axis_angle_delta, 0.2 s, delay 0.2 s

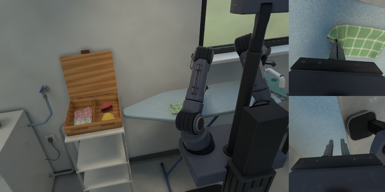R 375 -365 1042, 0 9 -100, -97 24 2, 22. L 460 -13 922, -1 6 -100, -8 100 6, 2. Base. Camera -673 525 1745, 84 -13 -53, -19 -98 -7

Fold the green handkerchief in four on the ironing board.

right position: 0.0 0.0 0.0
left position: 0.0 0.1 0.1; rotation: 0.99 -0.11 0.00 0.5; gripper: 0.0
base: 0.0 0.0 0.0
